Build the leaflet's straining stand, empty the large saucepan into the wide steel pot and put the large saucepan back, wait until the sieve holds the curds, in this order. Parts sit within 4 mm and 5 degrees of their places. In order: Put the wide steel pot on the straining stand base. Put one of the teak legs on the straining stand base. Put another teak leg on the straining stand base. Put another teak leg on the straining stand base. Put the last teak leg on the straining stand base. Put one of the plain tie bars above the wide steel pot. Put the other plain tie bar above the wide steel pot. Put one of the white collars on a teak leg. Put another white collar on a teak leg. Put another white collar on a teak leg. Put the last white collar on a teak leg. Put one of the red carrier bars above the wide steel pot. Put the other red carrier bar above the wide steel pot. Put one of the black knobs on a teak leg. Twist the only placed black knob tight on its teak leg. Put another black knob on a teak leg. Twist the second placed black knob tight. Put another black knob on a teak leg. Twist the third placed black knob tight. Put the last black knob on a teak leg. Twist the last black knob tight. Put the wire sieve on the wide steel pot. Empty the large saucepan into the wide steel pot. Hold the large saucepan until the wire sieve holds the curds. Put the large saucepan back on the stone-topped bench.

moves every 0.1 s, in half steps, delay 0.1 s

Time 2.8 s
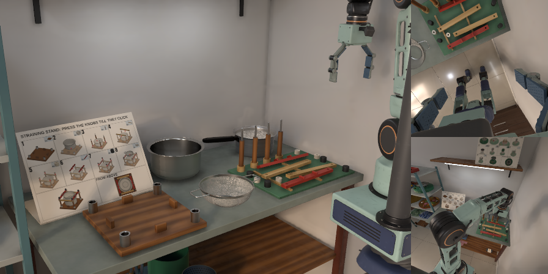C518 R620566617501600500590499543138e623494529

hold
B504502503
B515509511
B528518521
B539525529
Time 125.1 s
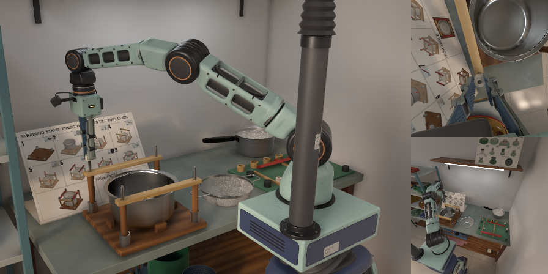C518 R410614574500600500558500418021e486538531

R500510500
R500510500
R500512500502500501500
R500512500
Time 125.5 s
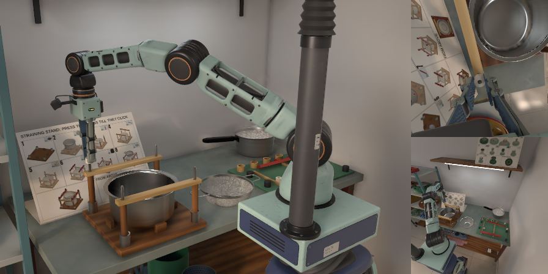C518 R410617574500600500558500419021e486538531

R500510500
R500510500
R500510500
R500510500
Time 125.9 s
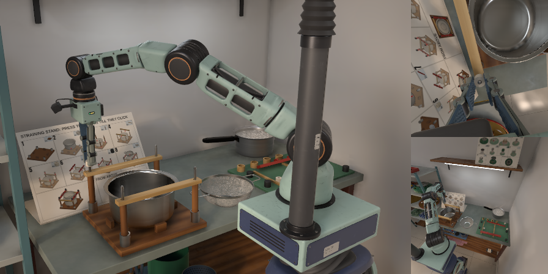C518 R410619574500600501558501419021e486538531

R500510500
R500512500
R500512500
R500510500
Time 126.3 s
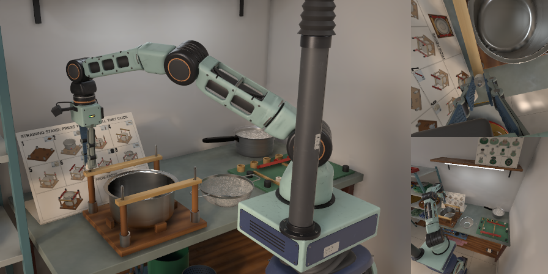C518 R410622574500600501558501419021e486539531

R498510499
R498510499
R500510500
hold
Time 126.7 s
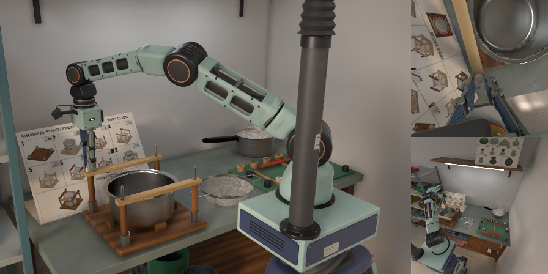C518 R409624574500600501558501419021e485539531

hold
hold
R500504500500500500516
hold
hold
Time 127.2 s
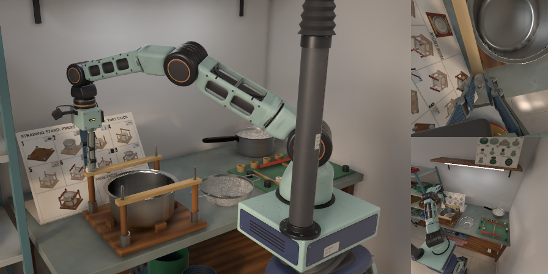C518 R409624574500600501558501419022e485539531

hold
R500498500
hold
hold
hold
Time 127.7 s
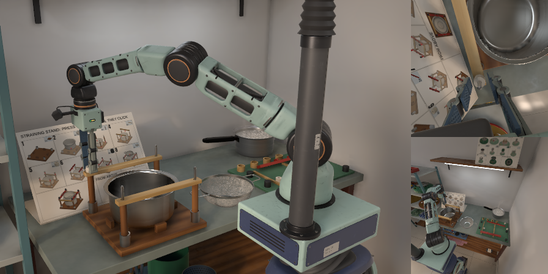C518 R410624574500600501558501419037e485539531

R500484500
R502464501
R509438504
R521426508
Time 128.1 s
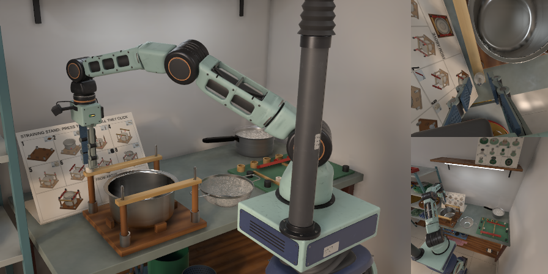C518 R410619574500600501558501419037e486538531

R550440520
R582468534
R598494542498500499500
R600510542
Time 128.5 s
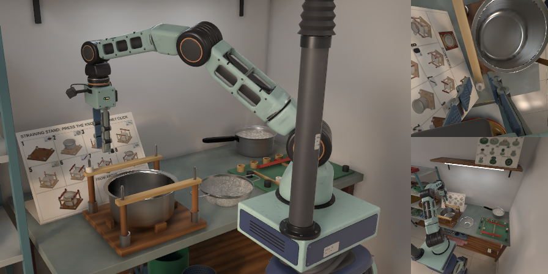C518 R423609579500600501558501419037e494527530

R598522542
R598524542
R599524540
R598524542
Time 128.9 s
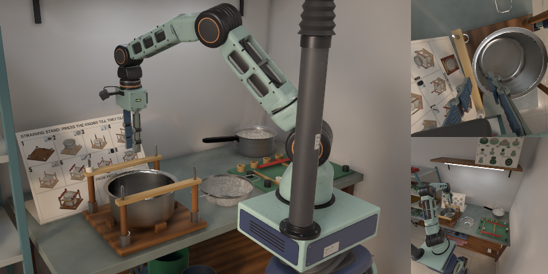C518 R444613588500600500558501419037e505516531

R598526542
R598526542
R598524542e529484510
R600524541
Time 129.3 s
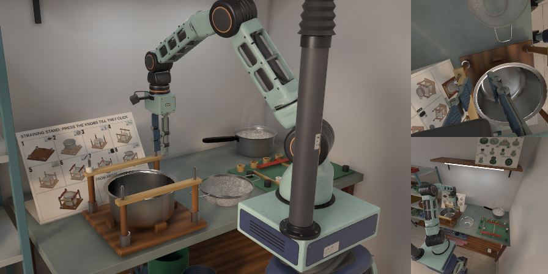C518 R466619596500600500558500419037e514510533

R597524539
R598524542
R598524542
R596526541
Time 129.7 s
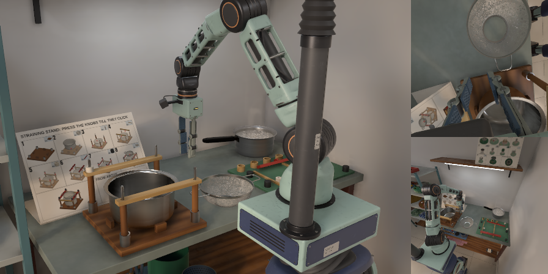C518 R487624605500600500559500419037e521508537

R598526542
R598524542
R600524541
R598524542
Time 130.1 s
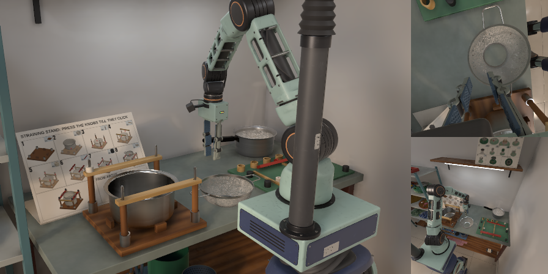C518 R509629613500600500559500419037e526507543

R599526540
R600526541
R598524542
R598524542
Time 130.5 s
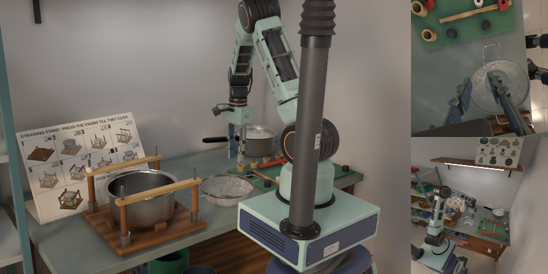C518 R530635622500600500559500419037e532509552

R598524542
R599526540
R596526541
R594528540
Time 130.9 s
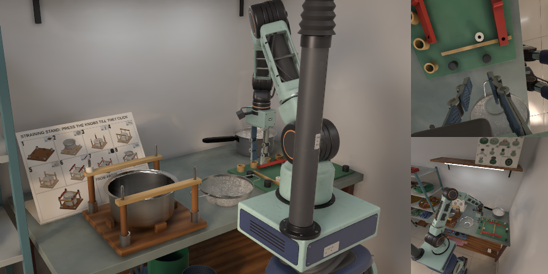C518 R552640630500600500558500419037e540514562

R587532536
R574534530
R548532519
R526526511
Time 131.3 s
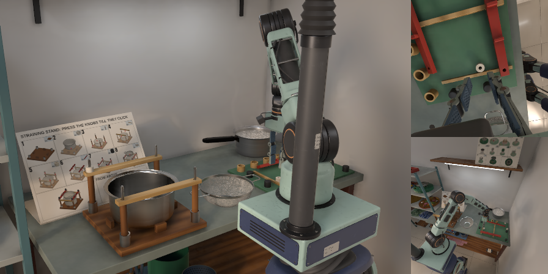C518 R569647637500600499558500419037e548520572

R511516505
hold
hold
hold
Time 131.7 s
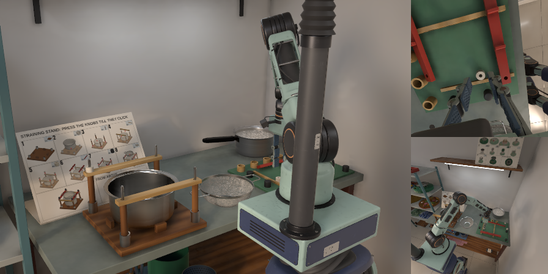C518 R571650638500600500558500419037e550523575

hold
R499514497
R499530497
R499542497
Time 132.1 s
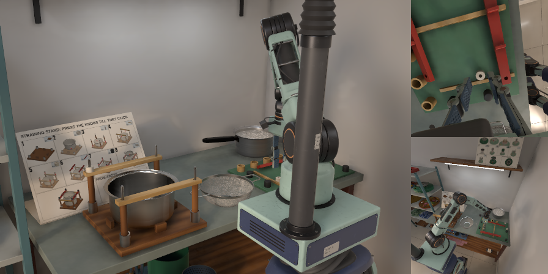C518 R571652638500600500558500419037e549523575

R499544497
R500536500
R500528500
R500514500500500500500
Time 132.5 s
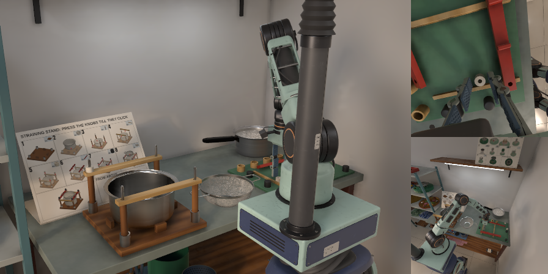C518 R571661638500600500558500419037e550528579

hold
R500500500
R500500500500500500463
hold
hold
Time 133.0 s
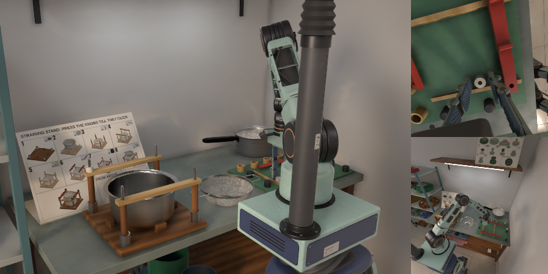C518 R571662638500600500558500419036e550529580

hold
hold
hold
hold
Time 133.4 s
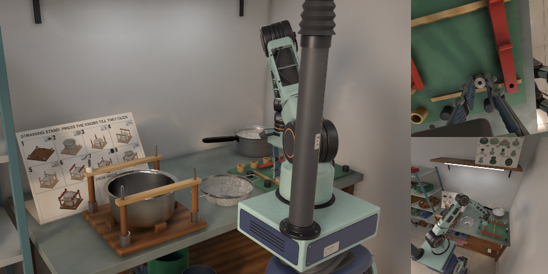C518 R571662638500600500558500419022e550529580

hold
R500482500
R498462499
R491436491
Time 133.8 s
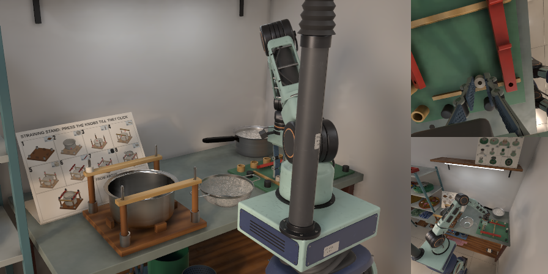C518 R571659638500600500558500419022e550528579

R480420481
R461418465
R444426450
R432440440
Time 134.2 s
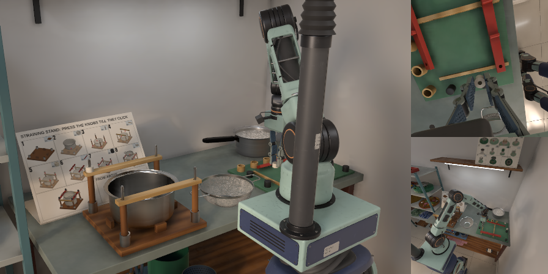C518 R565643632500600500558500419022e547518569

R425454432
R422466428
R420470427
R418470426
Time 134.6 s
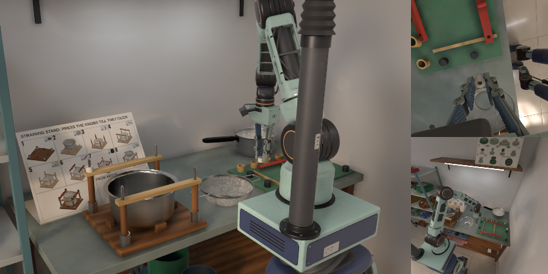C518 R548633618500600501559500419022e542507553

R420470427
R420470427
R419472429
R417470428
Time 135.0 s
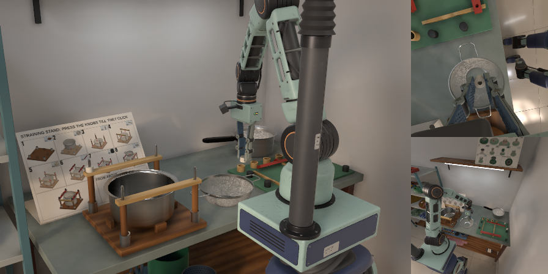C518 R531627602501600501559500419022e541500537

R418470426
R420470427
R420470427
R418470426
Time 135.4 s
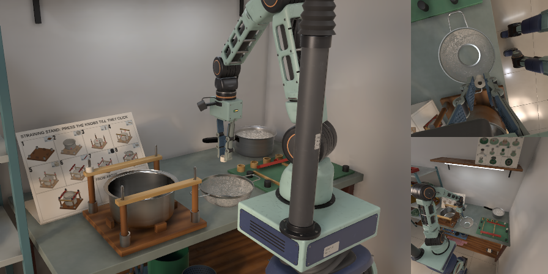C518 R513620587501600501559500419022e543496525

R420470427
R419470429
R420470427
R420470427
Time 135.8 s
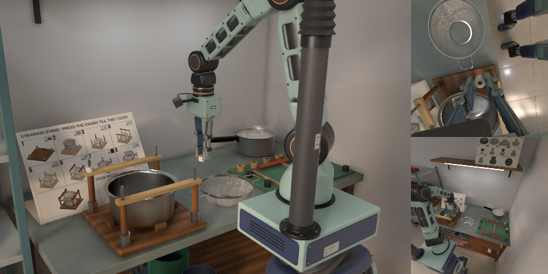C518 R495613571501600501559500419022e546495519

R420470427
R418470426
R420470427
R419470429
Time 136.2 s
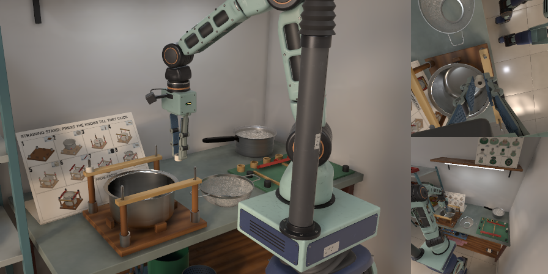C518 R478607555501600501559500419022e544495515

R419470429
R420472427
R420474427
R418486426
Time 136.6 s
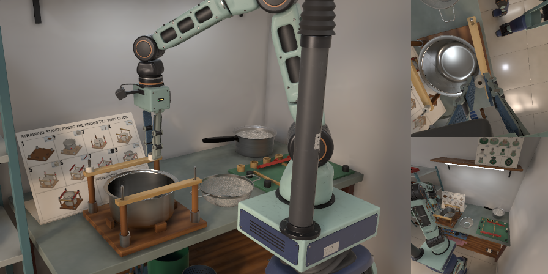C518 R460600540501600501558500419022e538496514

R421504430
R434534443
R457556461
R478558480e465516489
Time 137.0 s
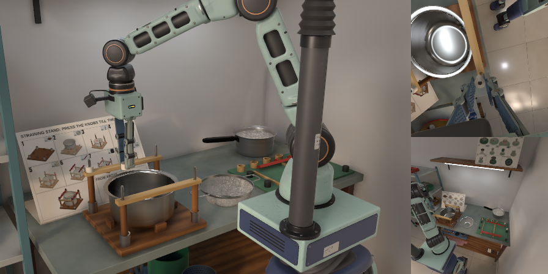C518 R444604526501600501559500419022e526500512

R494542495
R500522500
hold
hold
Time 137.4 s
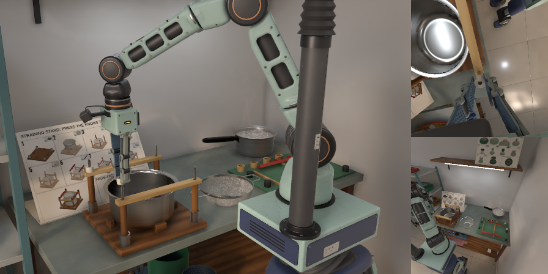C518 R443611525500600500558500419022e520502510

hold
R499502502
R501506503
R501510503
R501512503
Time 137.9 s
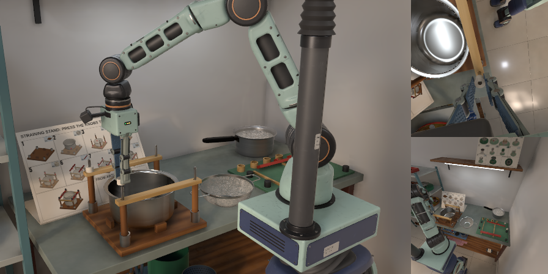C518 R443612525500600500558500419022e520503511

R500512500
R500510500
R500510500
R500512500
